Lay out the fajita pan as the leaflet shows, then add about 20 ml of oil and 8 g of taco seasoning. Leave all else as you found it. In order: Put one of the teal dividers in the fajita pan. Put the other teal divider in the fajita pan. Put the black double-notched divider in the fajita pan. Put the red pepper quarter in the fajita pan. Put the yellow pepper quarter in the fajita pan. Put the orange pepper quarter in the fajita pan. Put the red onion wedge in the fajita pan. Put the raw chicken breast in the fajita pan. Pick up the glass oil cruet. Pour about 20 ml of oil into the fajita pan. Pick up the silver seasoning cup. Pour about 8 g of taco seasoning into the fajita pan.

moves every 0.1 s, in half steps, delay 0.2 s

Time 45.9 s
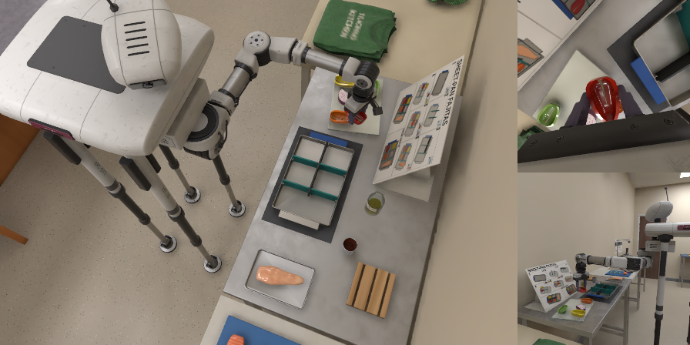C563 R562819461501600500431501428049e479763496

R455498478500432500500
R455498476500432500500
R455498476498432500500
R455500478500430502500
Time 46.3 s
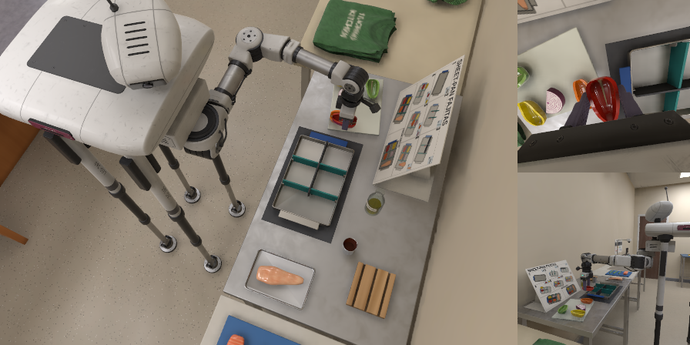C563 R552818456501600500473500404049e473760498

R455500478500430502500e474492509
R455498478500430502500
R455498476500432500500
R455498478500432500500
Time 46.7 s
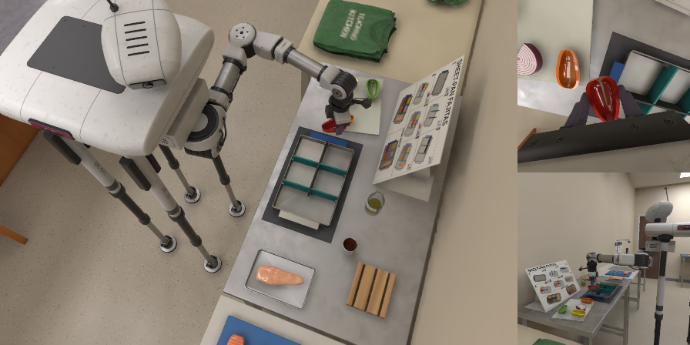C563 R543818451500600500522500402049e467758500

R455500476500430500500
R455502478498430502500
R455504478498432502500
R453506476500438502500
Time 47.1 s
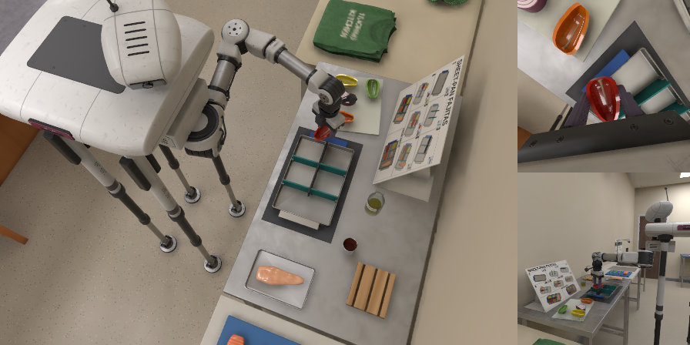C563 R534818446501600500565500424049e462754501

R451510474500446500500e478490503
R457520478500460500500e482500505
R469532485500478500500e492512504
R484530493500492502500
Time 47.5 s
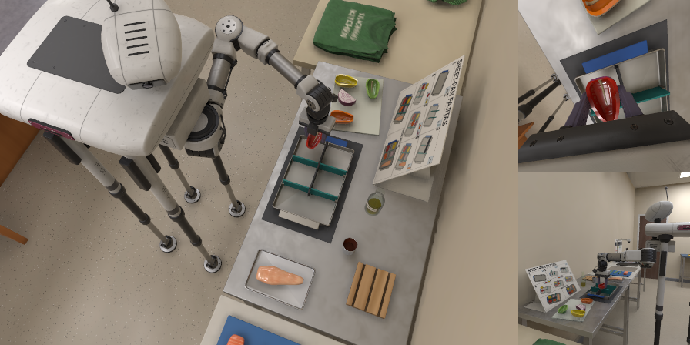C563 R524820441501600500590499457049e458751502

hold
R500504500
hold
hold
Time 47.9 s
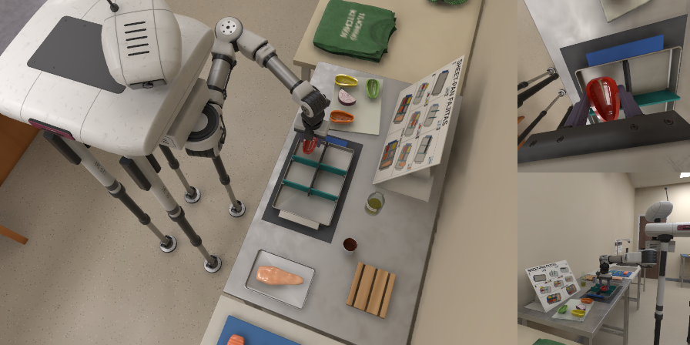C563 R521824440500600500593500463049e456753502

R500502500
R498518502
R498538502
R500548502
R500546500
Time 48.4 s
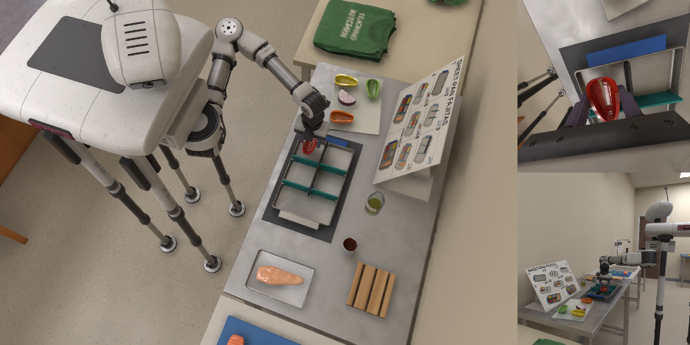C563 R521827440500600500593500463049e457753502

R500536500
R500526500500500498510
R500514500500500498509
hold
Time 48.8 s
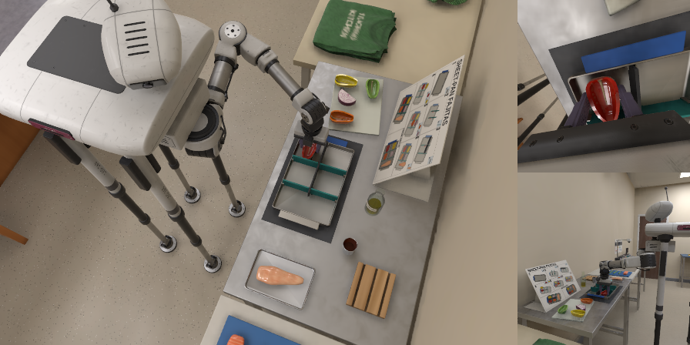C563 R521836440500600500593500463049e458757503

hold
hold
hold
hold
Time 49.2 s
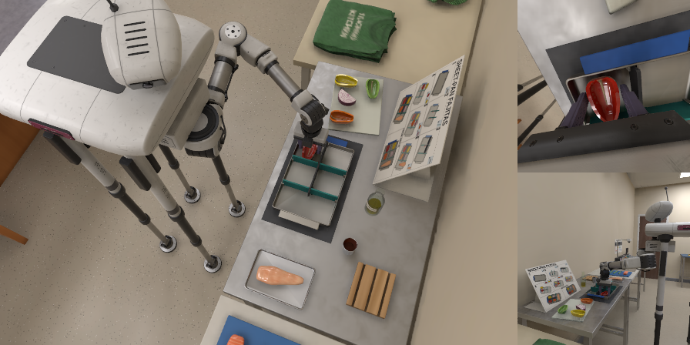C563 R521837440501600500593499463058e458758503

hold
R500474500
R502444502
R507422516500508500500
R517418533500518500500
R533434565500536500500
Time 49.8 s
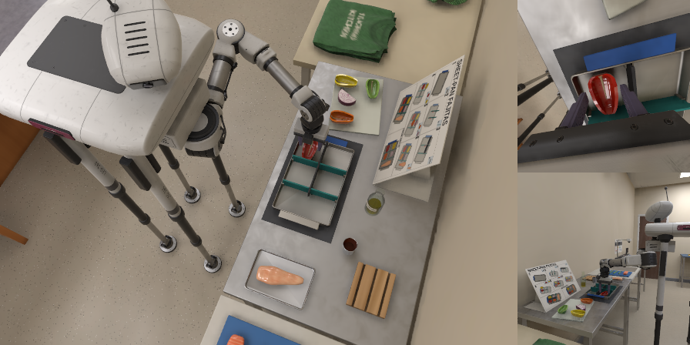C563 R521829441501600500593499462058e457755503

R546454590500556502503
R553476608498568502500
R557488614498572500504
R557496616500572498500
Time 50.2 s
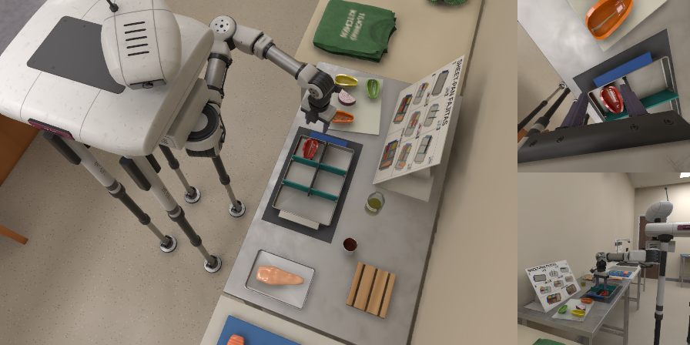C563 R529817455500600500577500437058e452751503

R557498618502574498500
R557498618502574498500
R557498618502574498500
R557500618502572498500
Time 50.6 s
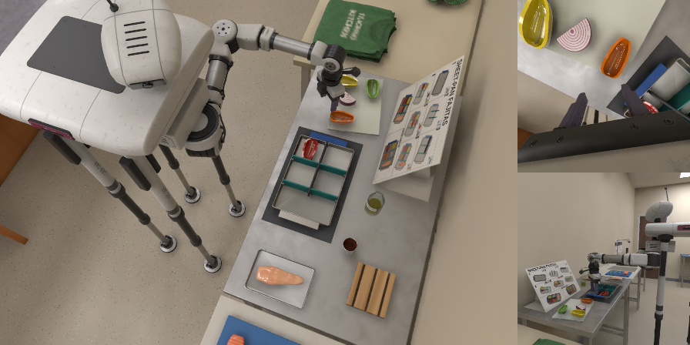C563 R540816479500600499536499407062e452756504

R557502614502570500500
R555510610502560500500
R550518598502546498500
R533532567502526498500
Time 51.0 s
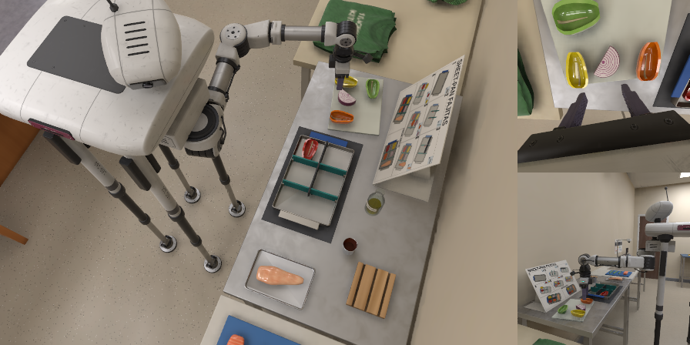C563 R551816502499600499487499401062e460760503

R517540533
R507530512502502500500
hold
hold
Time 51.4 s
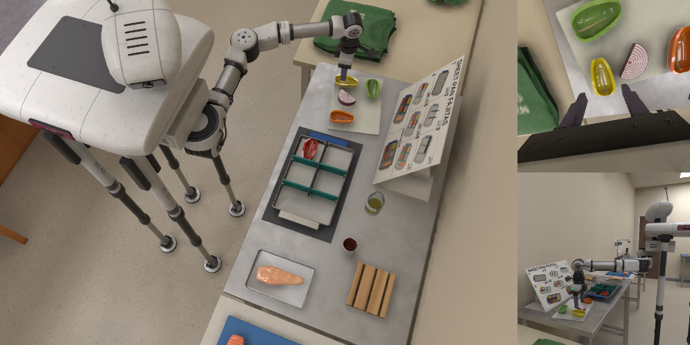C563 R557822514499600500471499404062e467764501

R502500500
hold
hold
R492518500500502498503
R484536503
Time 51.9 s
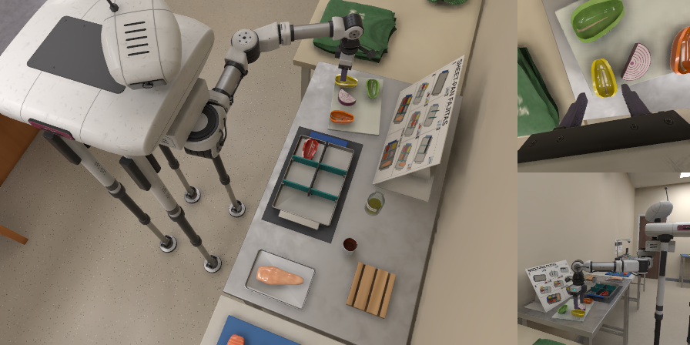C563 R557823514499600500471500404062e468765501

R482550505
R490548502
R496546500
R498536500500500500496
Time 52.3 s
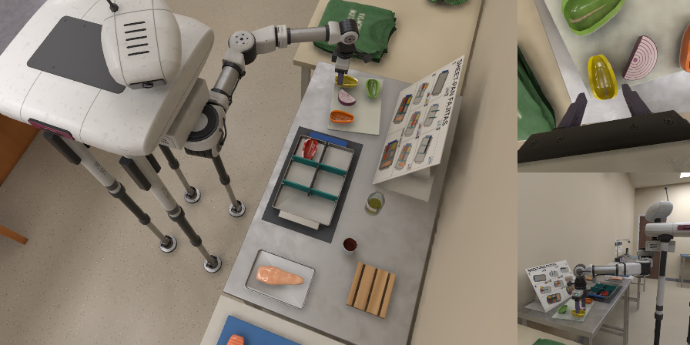C563 R555830515500600500470500405065e465768502

R500522500
hold
R500500500500500500496
hold
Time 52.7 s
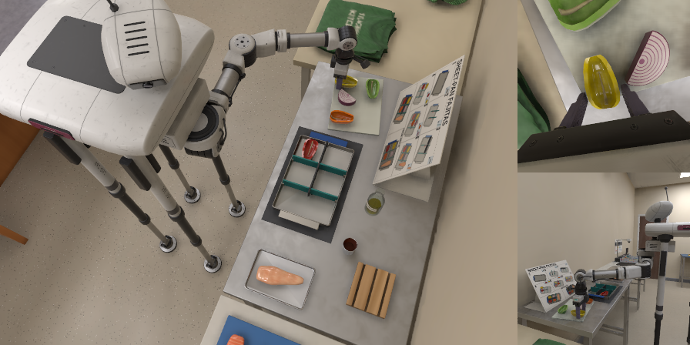C563 R554836515500600500470500405061e465772502

R500500500500500500496
hold
R500500500500500500496
hold
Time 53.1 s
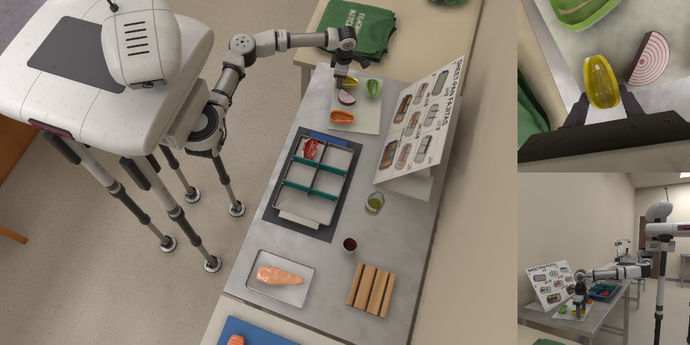C563 R554836515500600500470500405053e465772502

R500500500500500500496
hold
R500500500500500500496
R500496500
R500474500
R498448498500504500500
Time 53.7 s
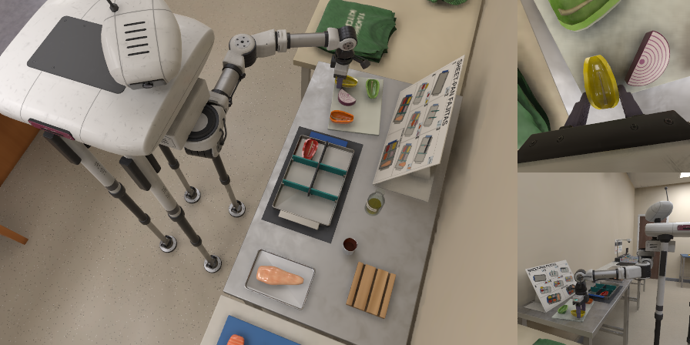C563 R554836515500600500470500405049e465772502

R497424482502514500500
R496412464500528500500
R493424434500544500500e490468500
R490446414500558500500
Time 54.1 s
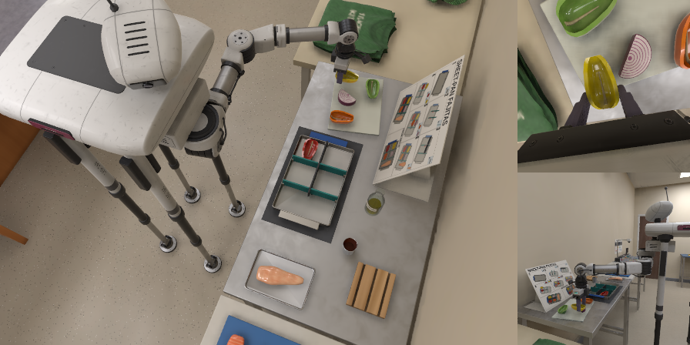C563 R554825513500600501464501407049e464767502

R489470396500564502500
R489486390500566502500
R489496386498566500500
R489500388498566500500
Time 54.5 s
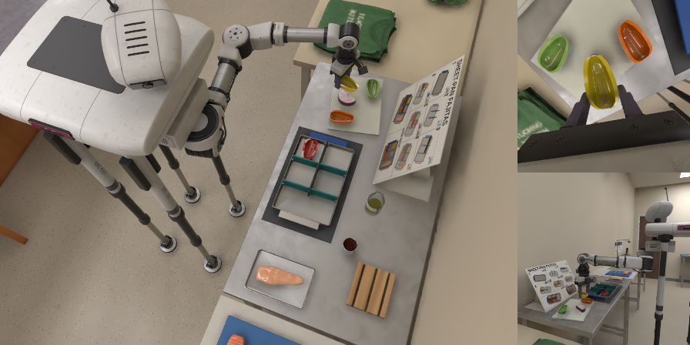C563 R552814495500600501430501428049e462761503

R489502388498566500500
R491502386500566502500
R489502386500566502500
R489500388500566500500
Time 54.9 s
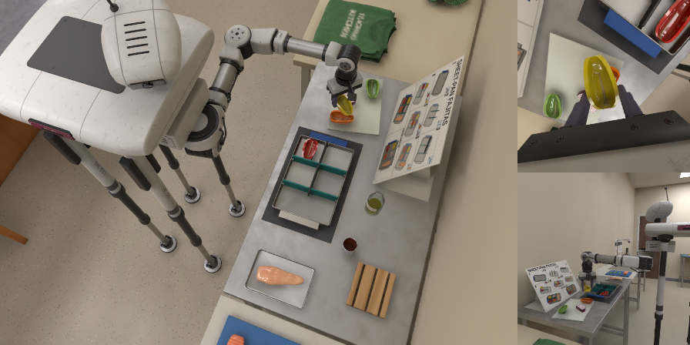C563 R550814472501600500405501468049e463761502

R489504390498564500500
R489510392498562500500
R490522400498552500500
R492534412500538500500
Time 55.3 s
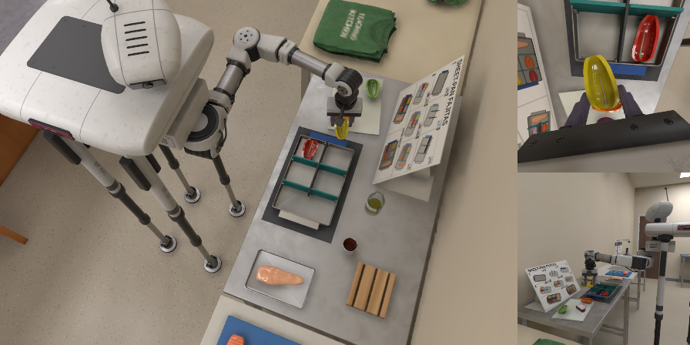C563 R548815449500600500401500514049e471761499

R496542444500520500500
R497542474500508500500
R498528494
hold
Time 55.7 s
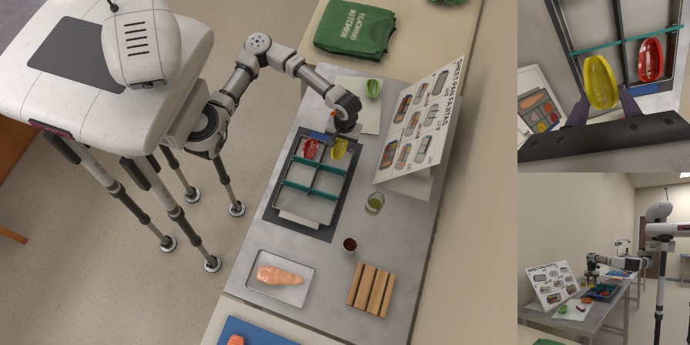C563 R546822434500600501407500537049e479764495

hold
hold
R502520500500498500500
R502540500500496500500
R502552500
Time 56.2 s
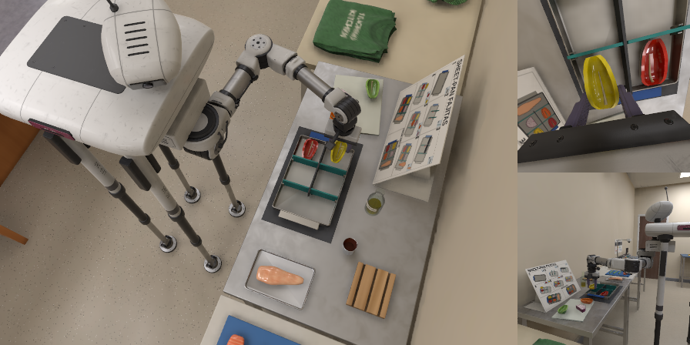C563 R546824433501600500407500537049e480766495

R500550500e502532500
R500540500
R500528500500500500510
R500516500500500500509
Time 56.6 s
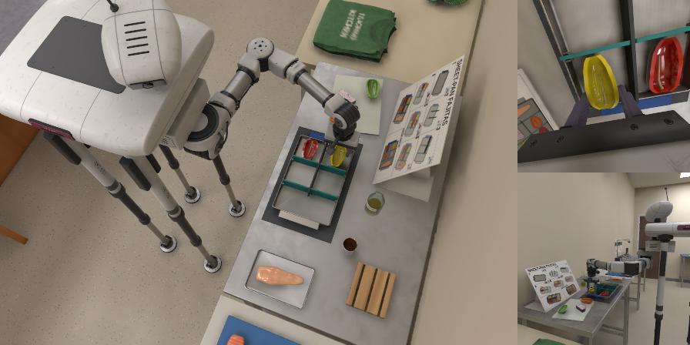C563 R547834433500600500407500536049e480771495

hold
hold
hold
hold
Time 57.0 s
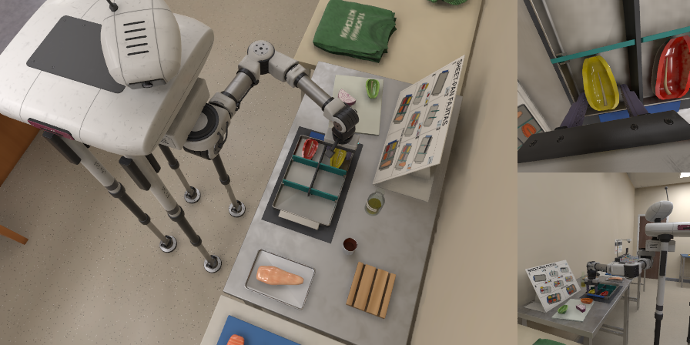C563 R546838433500600500407500536058e480773495

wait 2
R500474500
R500448502500498500500
R500430504500492500500
R500432508500482500504
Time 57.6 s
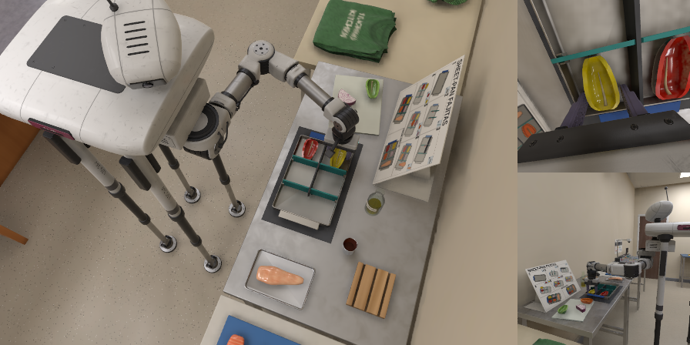C563 R546836433500600500407500536058e480773495

R503444518500464500500
R503456530500448502507
R504466542500438502500
R502474548500432500504
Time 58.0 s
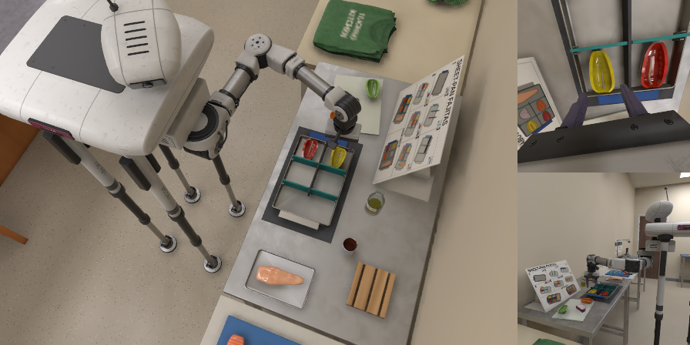C563 R547823435501600500403501523061e479765496

R502482552500430500500
R504488554500430500500
R504492554500432500500e476494509
R504496554500432500500e476496509
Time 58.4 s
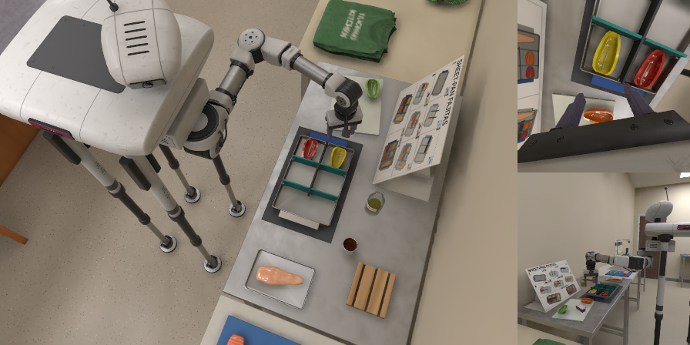C563 R547817445500600500403500476069e474761498

R504498556500432500500e476498509
R504498556500430500500
R504500556500430500500
R504504554500434500500
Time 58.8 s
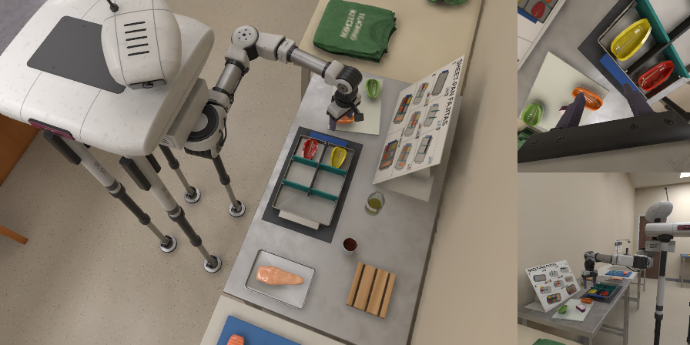C563 R548816456500600500426500433069e469760500

R504510552500442500500
R504514546502452500500
R503526534502470500500
R501536520500486500500
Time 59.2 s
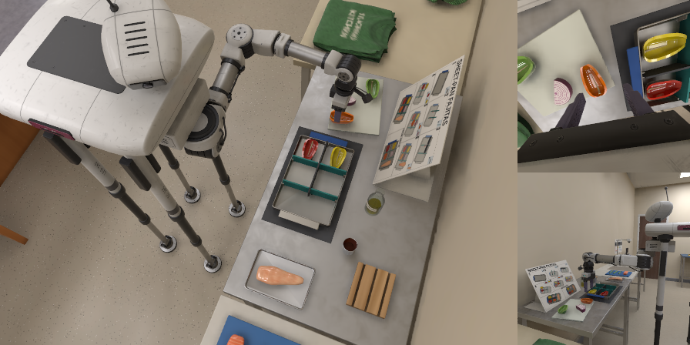C563 R549817467500600499464499407069e465759501

R500528508
R500510504
hold
R500500500
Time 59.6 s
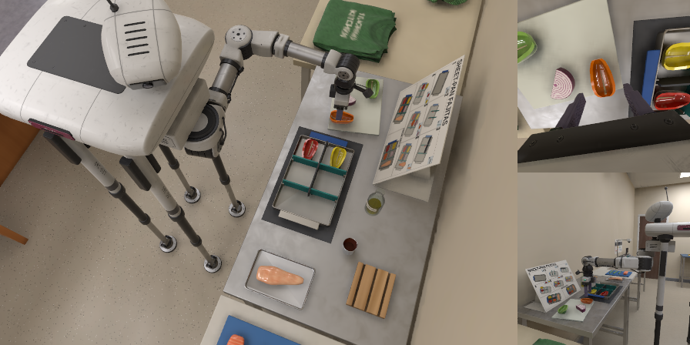C563 R549822472500600499478500402069e464762502

hold
hold
R500520500
R500540500502502502500
R500552500
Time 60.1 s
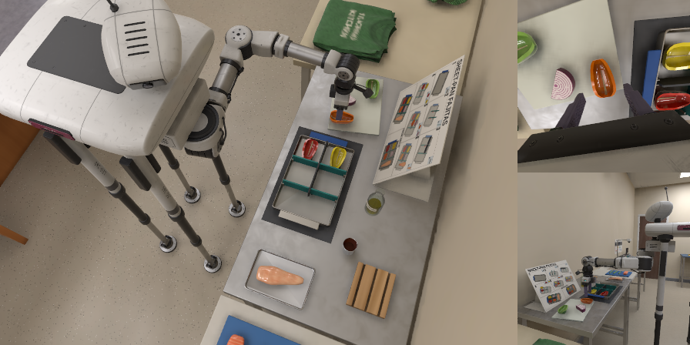C563 R550822472500600500478500403069e464762502

R502548500
R500544500
R500534500500500500496
R500520500
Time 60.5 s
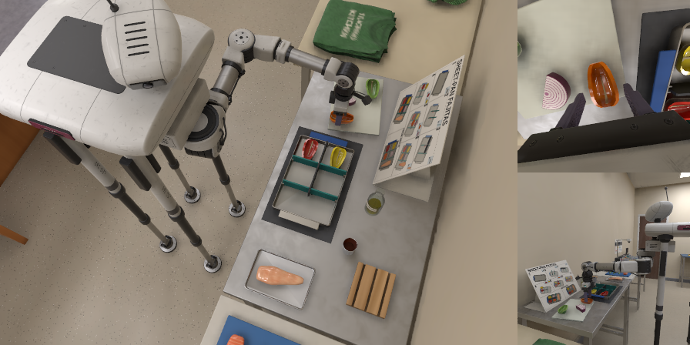C563 R550833472499600501477500403069e465766502

hold
hold
R500500500500500500496
hold
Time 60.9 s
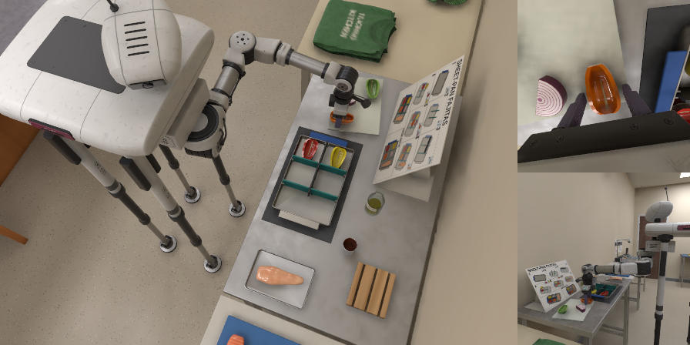C563 R550836472499600501477500403065e465768502

R500500500500500500496
hold
R498500500500500500496
hold
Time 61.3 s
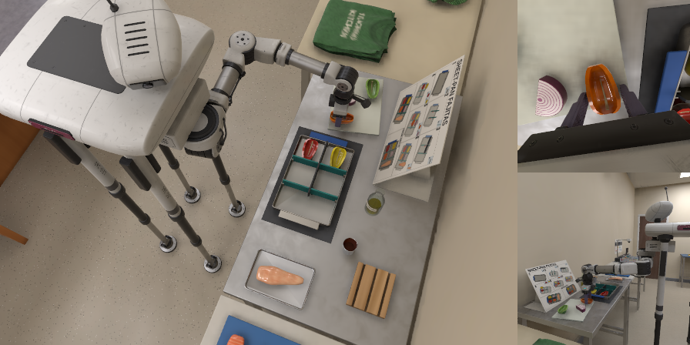C563 R550836472499600501477500403057e465768502

R500500500500500500496
hold
R500500500500500500496
R500500500
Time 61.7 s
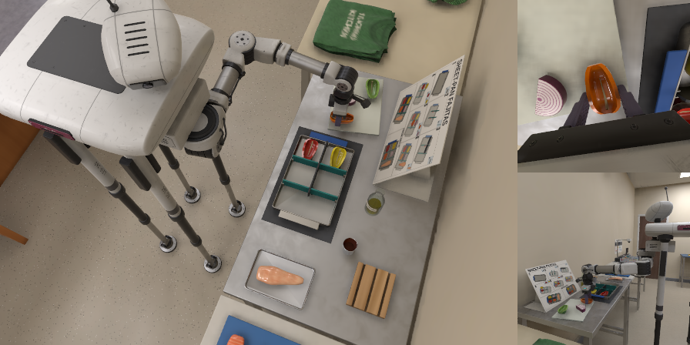C563 R549836472499600501477500403051e465768502

R500496500500500500496
R500474500
R498450496500504500500
R487436481500518500500
R474436463500534500500e484474503
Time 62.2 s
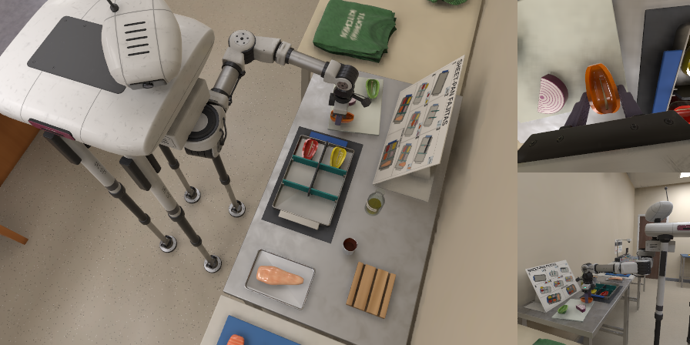C563 R549833472499600501476500403049e465767502

R464448448500550500500
R459466438498560500500
R455482434498564502500
R453490432498566502500
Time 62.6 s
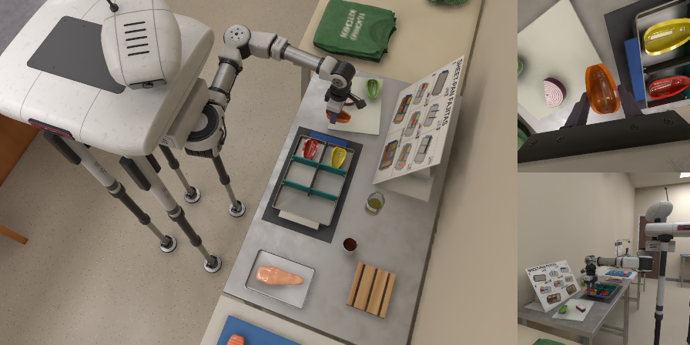C563 R544821464500600501451501413049e462761502

R453494432500566500500
R451498430500566500500
R451498430498564502500
R453498430498566502500
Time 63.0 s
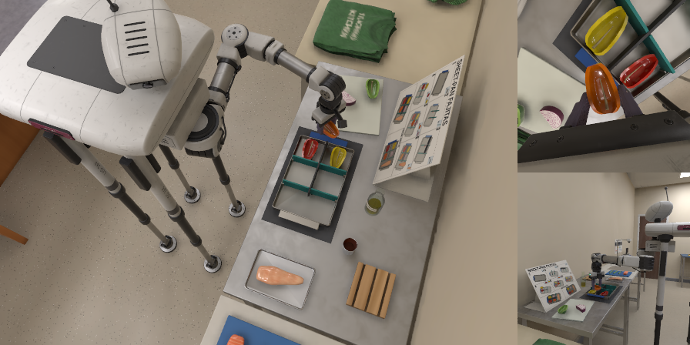C563 R534819450500600501417501444049e461761503

R453498432498566502500
R453500432500566500500
R453500432500564500500
R455502432498562500500
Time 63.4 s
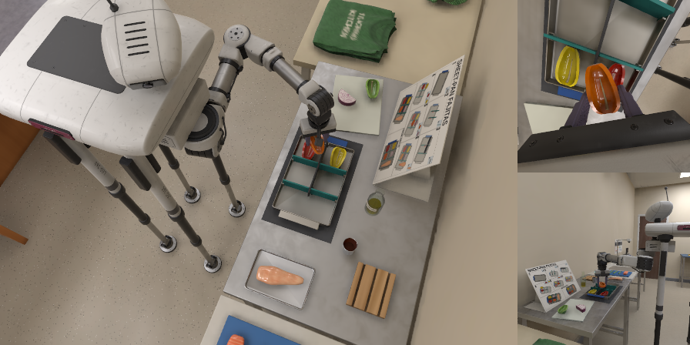C563 R524819436500600501401500488049e463761502

R455508434498554502500
R457516440500542502500
R468528455500526502500
R483534475
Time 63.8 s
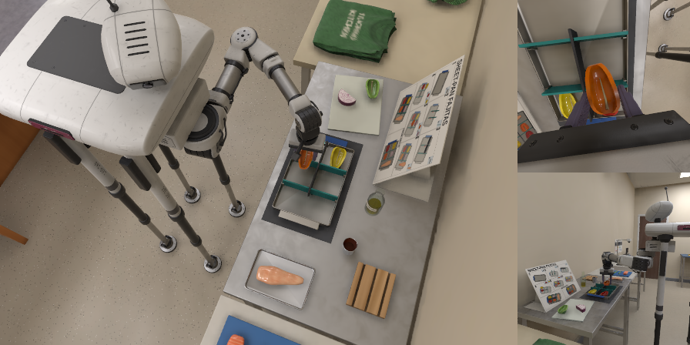C563 R515820422500600501404500529049e469762500

R494524490498502500500
hold
hold
hold
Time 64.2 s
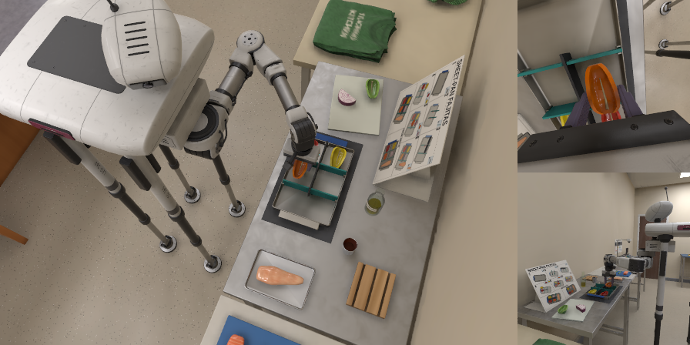C563 R512825417499600500407499537049e473765499

R502520500
R502540498500502500500e506528500
R502550498
R500546498
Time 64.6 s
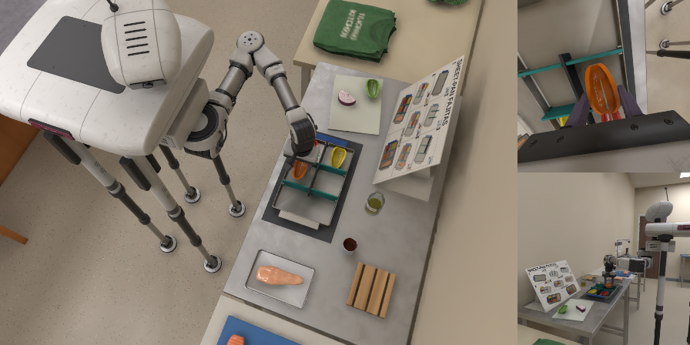C563 R512828417499600500407499537049e473765499

R500536500
R500526500500500500510
R500514500500500500509
hold
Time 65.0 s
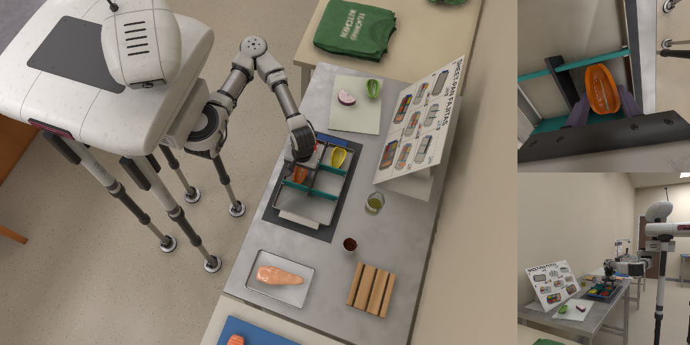C563 R512836417499600500407499538049e474771499

hold
hold
hold
hold
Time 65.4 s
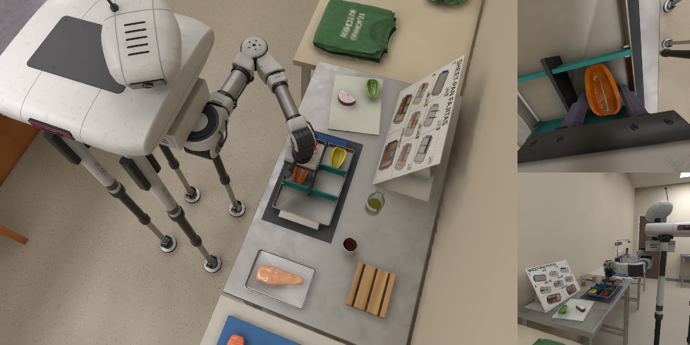C563 R512837417499600500407499538058e474772498

hold
R500476500
R500450500
R504432506500498500500
R511428518500494500500
R528434547500482500500
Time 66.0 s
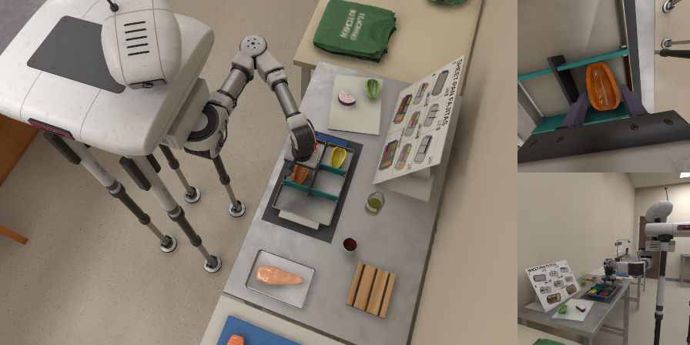C563 R512833417499600500407499538058e474769499

R545448578500468500503
R558468600500458500500
R563484605500454500500
R563494607500452500500
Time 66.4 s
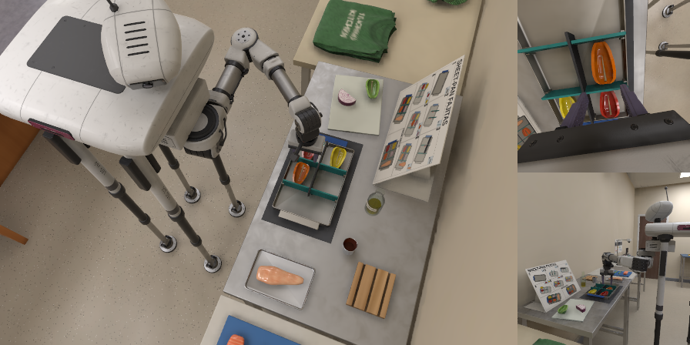C563 R517819425500600500403500526058e467763501

R563496607502450500500e476504507
R565498607502450498500
R565498607502450498500
R565498609502452498500
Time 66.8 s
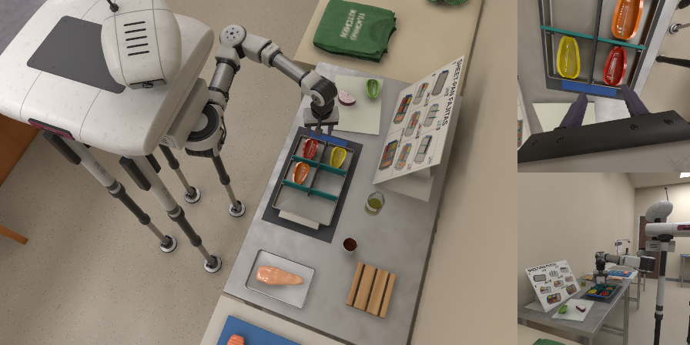C563 R530817447499600500400499493061e459762503

R565496607500452498500
R565498607500452498500
R565502605502452500500
R560510599502462500500
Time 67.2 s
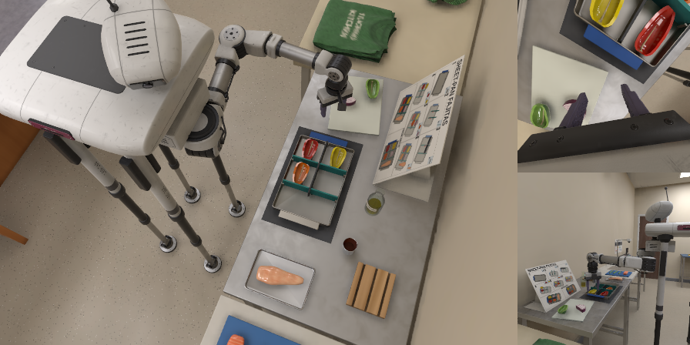C563 R543816469500600499409500459061e459762503

R554518586502474498500
R534532557502486498500
R517536525
R506528506
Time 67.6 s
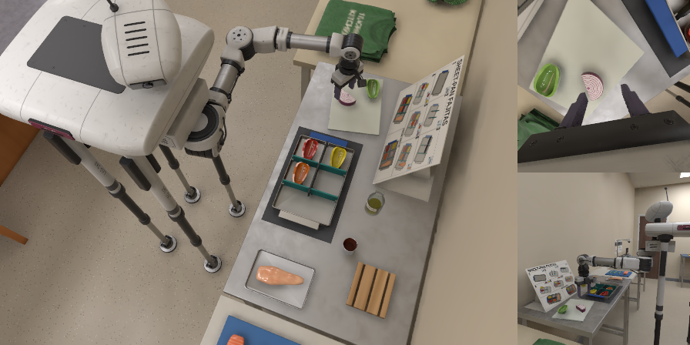C563 R555818490500600499423499436061e465763502

hold
hold
hold
R502520502500502500500
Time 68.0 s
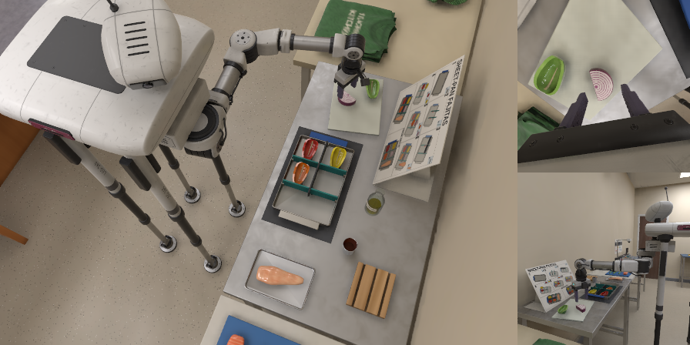C563 R557823493500600500425500434061e467766501

R502542506
R502556506500502500500
R500554504500502500500
R500546502
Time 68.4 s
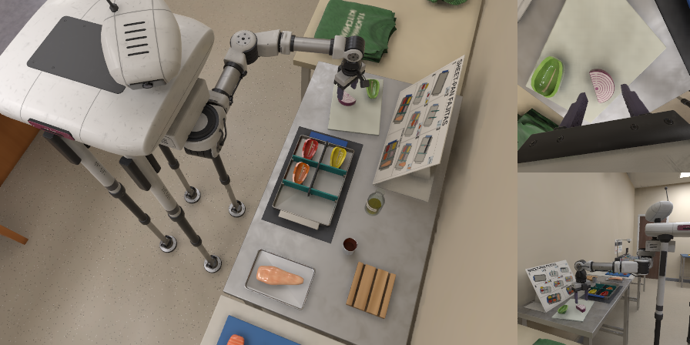C563 R557827494500600500424500435061e467768501

R500538500500502500496
R500522500
R500508500
hold
